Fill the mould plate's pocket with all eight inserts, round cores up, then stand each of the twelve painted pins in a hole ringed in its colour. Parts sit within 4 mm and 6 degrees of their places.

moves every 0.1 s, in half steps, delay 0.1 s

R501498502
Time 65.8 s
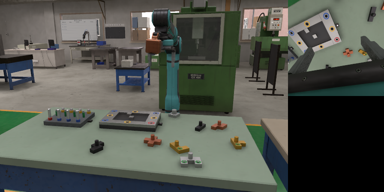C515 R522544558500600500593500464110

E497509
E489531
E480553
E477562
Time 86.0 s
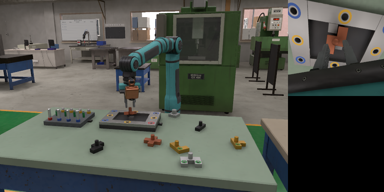C515 R480601567500600500598500520033

R502496500
R502482500
R503468495
R515466466
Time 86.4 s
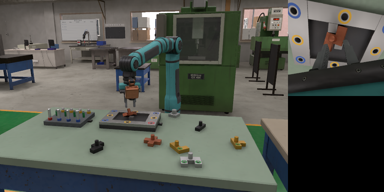C515 R480600567500600500598500520033

R530476433
R543488401
R550496386
R553500382
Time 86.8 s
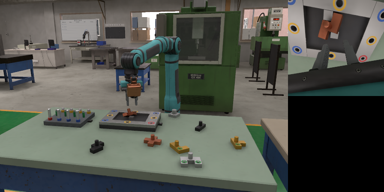C515 R484596557500600500598500520033

R554502380
R554506380
R552508380
R552512380
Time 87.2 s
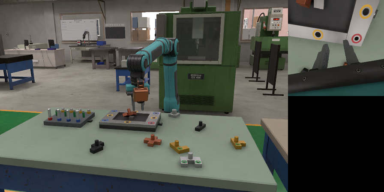C515 R493596536500600501598500520033

R551516382
R551522384
R550526388
R543530401
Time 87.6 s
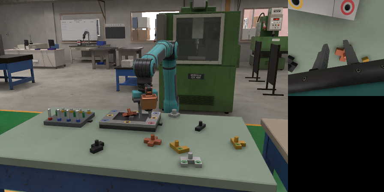C515 R502599514500600501598500520033

R535534419
R523534448
R514530470
R506518489
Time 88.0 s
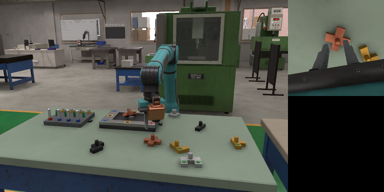C515 R509605499500600501598500520033

hold
hold
hold
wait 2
R497498504
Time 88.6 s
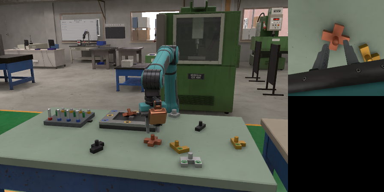C515 R510608497500600500598500520033

hold
hold
hold
R500510502
R499522504
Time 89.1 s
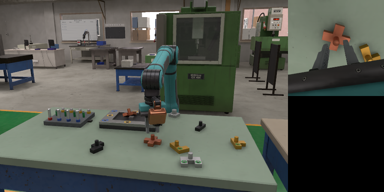C515 R509608497500600500598500520033

R499534504
R500534502
R500528502
R500520502
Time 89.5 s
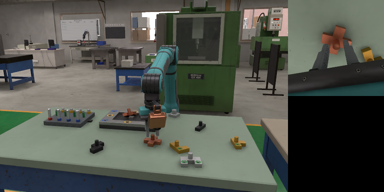C515 R509613497500600500598500520033

hold
hold
hold
R502498502500500500478
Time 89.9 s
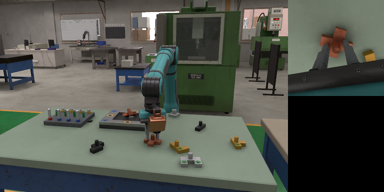C515 R509616497500600500598500520033

hold
hold
hold
R500494502
R499482504
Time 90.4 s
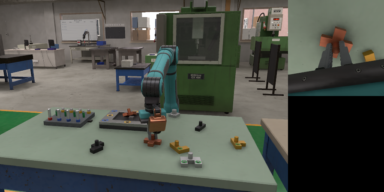C515 R509616498500600500598500520016

R498464510
R491444533
R486432558498498500500
R478430587498496500500
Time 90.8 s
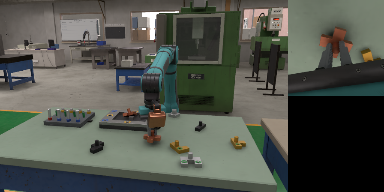C515 R509611500500600500598500520016

R473438607500494500500
R470452618500494500500
R470462622500494500500
R470470624500494500500
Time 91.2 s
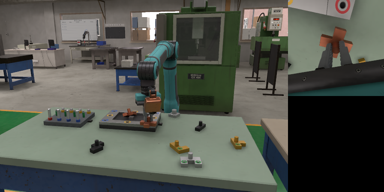C515 R504601518500600500597500524016

R468476626502494500500
R469482626502494501500
R469486622502494501500
R473490611500494500500
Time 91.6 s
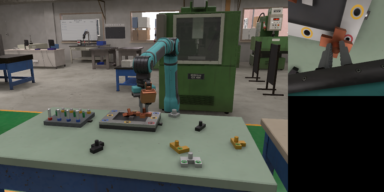C515 R499598540500600500596500527016

R477496593500494500500
R483502570
R490504547
R494502525
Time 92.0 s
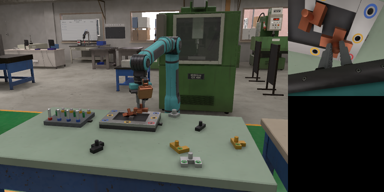C515 R495598556501600500595500530016

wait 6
R502496501
hold
hold
R501506503500498500500
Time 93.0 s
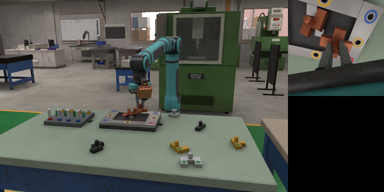C515 R494599558500600500595500530016

R501516503500496500500
R501524503
R501526503
R501524503
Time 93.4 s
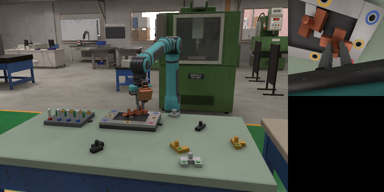C515 R495601558500600500595499532016

R501520503
R502514501
R502510501
R502510501
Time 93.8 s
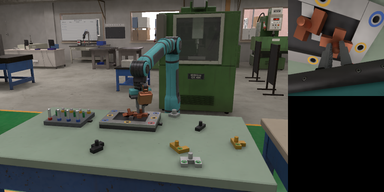C515 R495606558500600500595499532016

R499512502
R499512502
R501512503
R501508503
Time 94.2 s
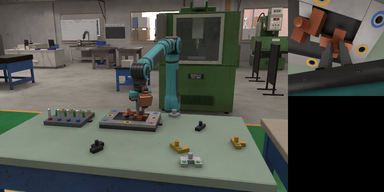C515 R495609558500600500595499532016

R501504503
hold
hold
hold
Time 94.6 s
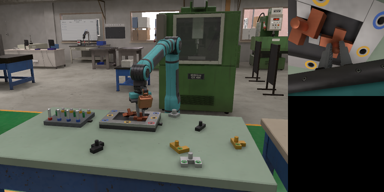C515 R495611558500600500595499532016

R502498501499500502517
hold
hold
R499498502
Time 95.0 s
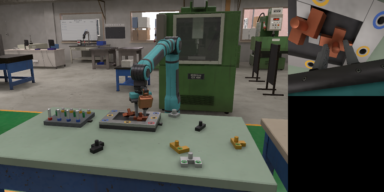C515 R495610558500600500595500532033

R499496502
R500482500
R504468495
R518466466
R535474434
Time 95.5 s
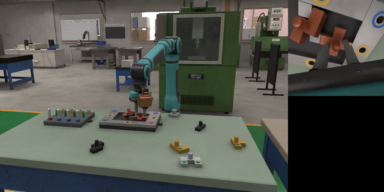C515 R495608557500600500595500532033

R549486405
R554492389
R558492384
R559494383
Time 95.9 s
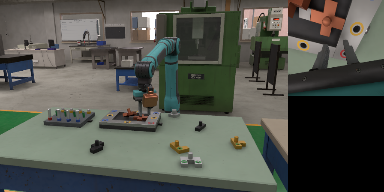C515 R502605543499600500595500532033

R560496383
R558496382
R558498384
R558498384
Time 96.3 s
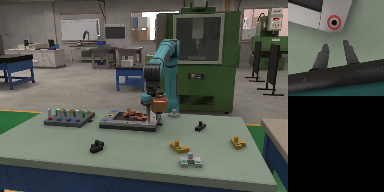C515 R512604522499600501595500532033

R558498384
R559498383
R557500382
R558500382
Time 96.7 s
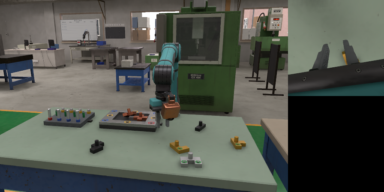C515 R522604501499600501595500532033

R556500384
R558502384
R555502386
R557504388
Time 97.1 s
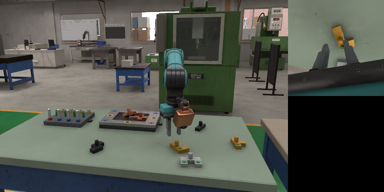C515 R532605480499600501595500532033

R549506398
R541506415
R529508438
R520506460
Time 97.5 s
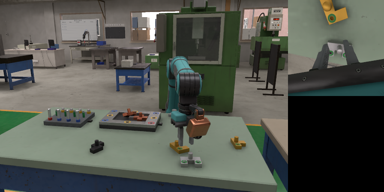C515 R541606461499600501595500532033

R511504480
hold
hold
hold
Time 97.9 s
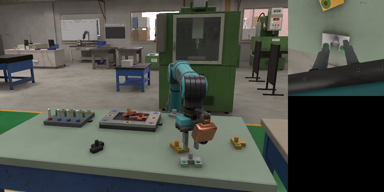C515 R544607456499600500595500532033

hold
hold
R497496503
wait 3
R499512502
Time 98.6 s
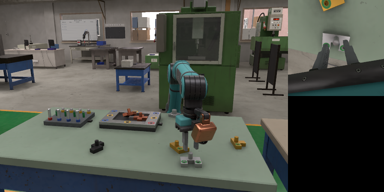C515 R544607456500600500595500532033

R499526502
R499536502
R499536502
R499528504
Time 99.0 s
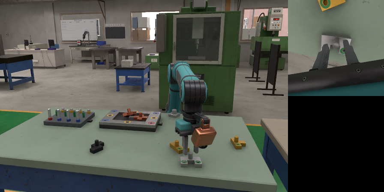C515 R544612456500600500595500532033

R499518504
hold
hold
hold
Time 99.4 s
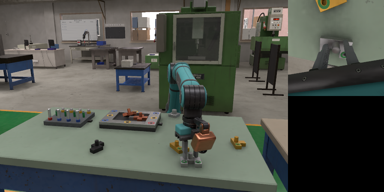C515 R544616456500600500595500532033

R497496501500500500478
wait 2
R499498502
R499496504
R498482506
R496464513
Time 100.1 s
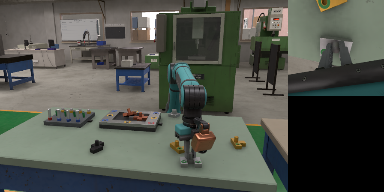C515 R544616456499600500595500532016

R485444537
R474434565498502499500
R462434593
R455442609498504499500
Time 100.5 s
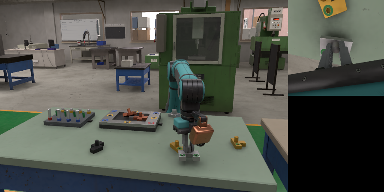C515 R542609461500600500595500532016

R451454617500504500500
R450462621500504500500
R449468622500504500500
R449472624500504500500
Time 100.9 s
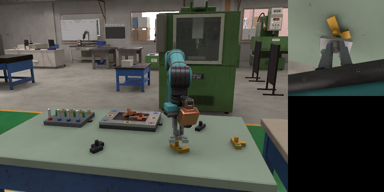C515 R534601480500600500596500529016

R450476625500506500500
R449478625
R448480624500504500500
R447482624500504500500
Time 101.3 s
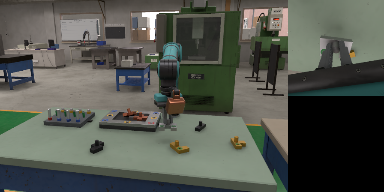C515 R525598501500600500596500527016

R449484627500506500500
R448486625
R450488625500504500500
R449490625500504500500
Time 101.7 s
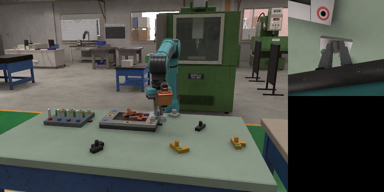C515 R516596523500600500597500524016

R449492626502506500500
R450494624
R450498624502504500500
R451500620500504500500
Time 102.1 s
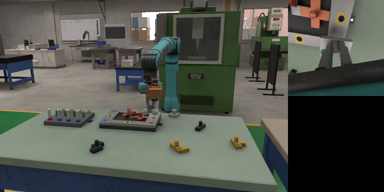C515 R507595545500600500598500521016

R456502609
R463506592500504502500
R473508566
R481510543
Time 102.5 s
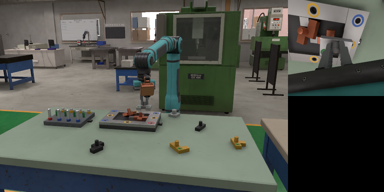C515 R499596564500600500598500519016

R492506523500500500500
hold
R499496504
hold
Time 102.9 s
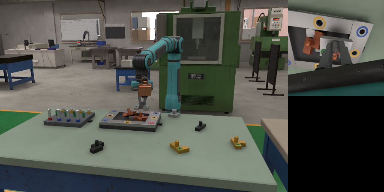C515 R497598570500600500598500518016

hold
hold
hold
R502496500
R504496501
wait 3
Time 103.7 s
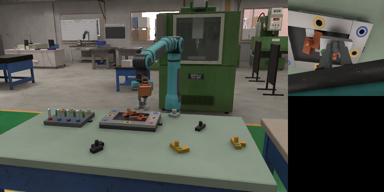C515 R497598570500600500598500518016

R500504502
R502514502
R502524502500502500500
R502528502
R500524500
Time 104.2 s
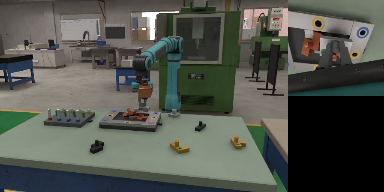C515 R497601570500600500598500518016

R500518500
R502514502
R502510502
R502510502
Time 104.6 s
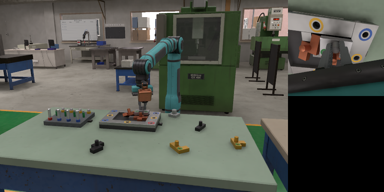C515 R497606570500600500598500517016

R500512500
R500514502
R500516502
R500510502
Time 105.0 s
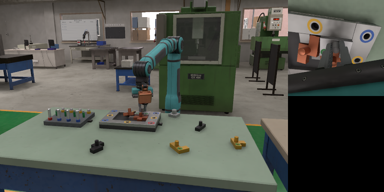C515 R497608570500600500598500517016

hold
hold
hold
R502498502500500500517
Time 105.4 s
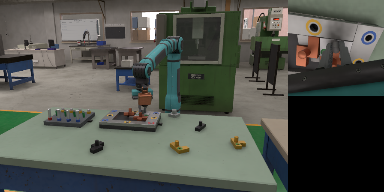C515 R497610570500600500598500517016

hold
hold
hold
R500496500
R500482500
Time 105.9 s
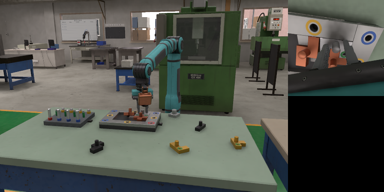C515 R497610570500600500598500517033

R498464498
R491446482
R479440460
R460452426
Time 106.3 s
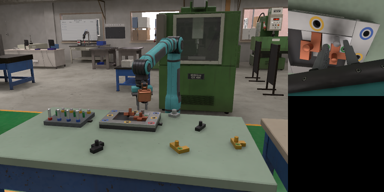C515 R496604568500600500598500517033

R446468403
R439482387
R438490383
R438494383
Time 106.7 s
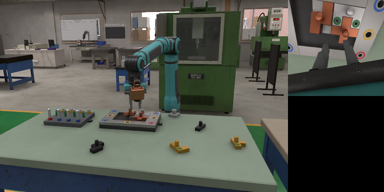C515 R487598551500600501598499517033

R436498383
R436500383
R436502383
R438502383
